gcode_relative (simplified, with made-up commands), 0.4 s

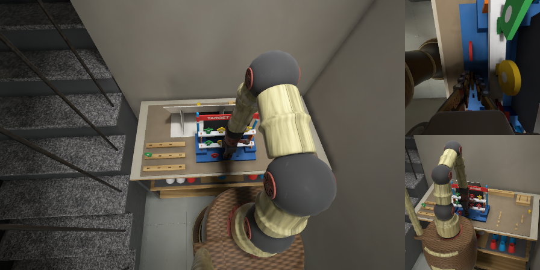R 421 -15 69, 0 1 -100, 100 -10 0, 13. Base. Camera 42 182 1036, 48 -7 -88, -14 -99 0

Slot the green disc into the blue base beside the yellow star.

G91 G1 X-0.9 Y1.8 Z35.2
